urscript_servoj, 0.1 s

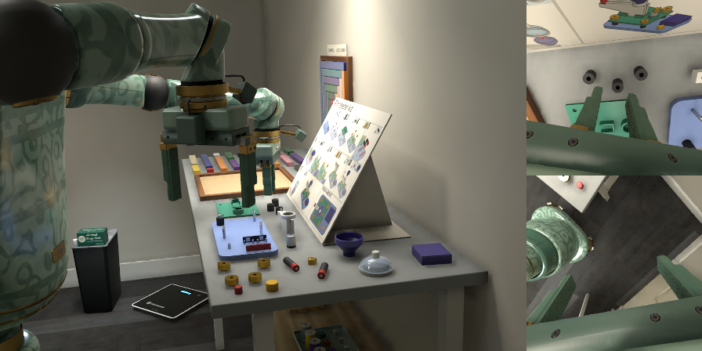R joints 112 43 -94 114 136 -110 43, 445 -172 216, 0 0 -100, 89 -46 0, 110. L joints 78 62 -77 76 112 -98 32, 523 470 58, 0 1 -100, -19 -98 -1, 33. Torso joints 288. Base. Camera 532 -935 414, -2 97 -22, 100 0 -5
servoj([1.9545, 0.7509, -1.6481, 1.9855, 2.3679, -1.9211, 0.7512]) # right
rq_move(0) # right
servoj([1.3635, 1.0896, -1.3465, 1.3291, 1.9473, -1.7158, 0.5612]) # left
rq_move(180) # left
set_torso([0.288])
set_base([0.000, 0.000, 0.0000])

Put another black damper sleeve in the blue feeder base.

servoj([1.3434, 1.0771, -1.3478, 1.3220, 1.9268, -1.6887, 0.5561]) # left
